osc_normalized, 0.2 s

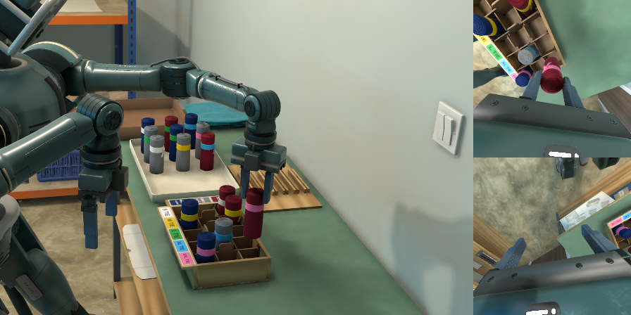R 329 -298 281, 0 0 -100, 0 100 0, 110. L 576 38 206, 0 0 -100, 96 -28 0, 41. Base. Camera 669 -1400 921, -9 91 -40, 99 12 6

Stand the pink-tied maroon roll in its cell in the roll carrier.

[0.000, 0.000, 0.000, 0.000, 0.000, 0.000, -1.00, 0.010, -0.018, -0.081, 0.000, 0.000, 0.000, 0.41, 0.000, 0.000, 0.000]
